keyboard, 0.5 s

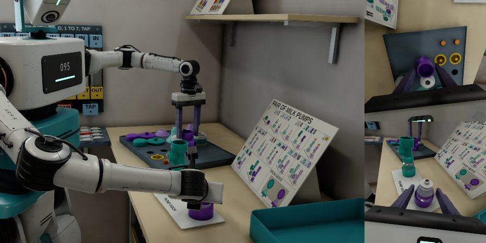R 70 466 991, 16 50 85, 98 0 -18, 74. L 35 427 1476, 0 100 0, -85 0 -52, 66. Base. Camera 529, 1 25 97, 100 -3 0

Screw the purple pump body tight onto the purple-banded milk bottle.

R> x31 L> f1 x26
